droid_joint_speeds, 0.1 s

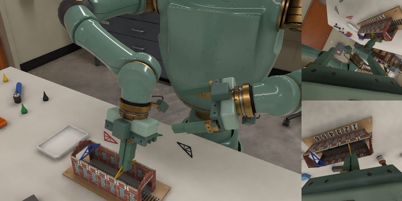R joints 102 14 -104 85 101 -88 109, 578 -43 85, 29 -4 -96, 15 99 1, 1. L joints 124 45 -136 119 44 21 47, 468 43 195, 17 -93 -33, 93 26 -26, 100. Torso joints 269. Camera 984 230 550, -76 -39 -52, -46 89 0

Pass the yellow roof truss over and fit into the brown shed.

[-0.04, 0.01, 0.05, -0.06, 0.07, 0.01, -0.23, 1.00, 0.00, -0.01, 0.00, -0.01, 0.00, 0.00, 0.00, 0.09, 0.000]
